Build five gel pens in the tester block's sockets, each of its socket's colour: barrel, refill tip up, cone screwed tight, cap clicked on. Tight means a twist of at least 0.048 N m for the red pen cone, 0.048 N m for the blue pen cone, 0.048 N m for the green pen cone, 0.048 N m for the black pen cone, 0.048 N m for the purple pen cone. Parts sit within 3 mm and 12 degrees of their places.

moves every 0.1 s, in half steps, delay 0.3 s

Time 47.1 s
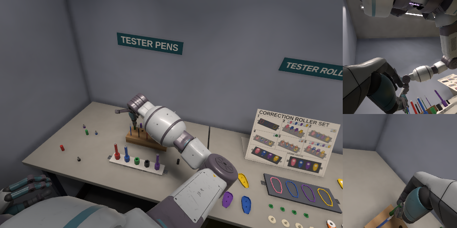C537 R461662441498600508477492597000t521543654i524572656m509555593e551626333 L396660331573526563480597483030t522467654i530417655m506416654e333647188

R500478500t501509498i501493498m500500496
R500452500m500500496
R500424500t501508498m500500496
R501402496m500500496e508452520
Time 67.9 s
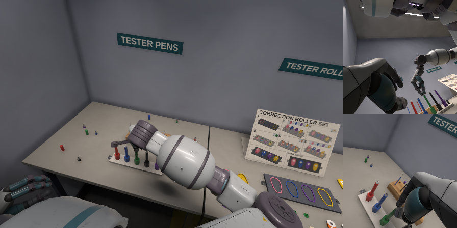C537 R473653385497599511478489597000t521543653i525568656m509555586e580622297 L396660331573526563480597483030t522467654i530417655m506416654e333647188

R500450502t501492500i499511500m500500504
R502422511m500500505
R507406526t500498500i499504500m500500504e500452541
R512410551498500500500t500501500e494450548
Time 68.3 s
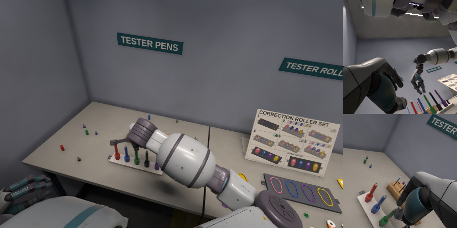C537 R473648385497599511478488597007t521538653i524574656m509555588e580620298 L396659331573526563480597483030t522467654i530417655m506416654e333647188

R517430577t500503500i500500499m499500502
R522458599496500499500
R527488606
R526516601
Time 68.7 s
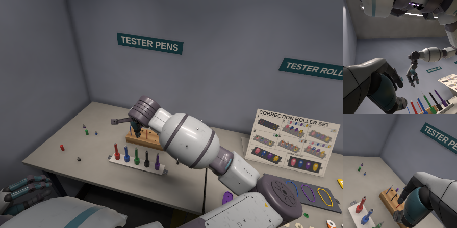C537 R475629395497599511478489597010t522536653i523578655m509555592e578611308 L396659331573526563480597483030t522467654i530417655m506416654e333647188

R522546588500500498500e481514525
R516578561500500498500e486526507
R509598535e490540490
R503604513e494546480
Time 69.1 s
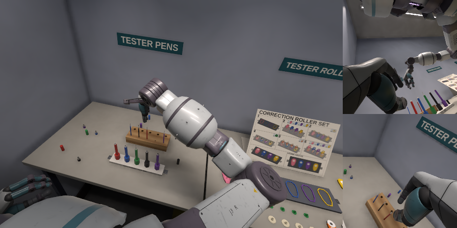C537 R481632417498600508477492597009t522538653i523578655m508555593e573612316 L396660331573526563480597483030t522467654i530417655m506416654e333647188

R500598502e496544479
R498578498
R498548498
R500524498
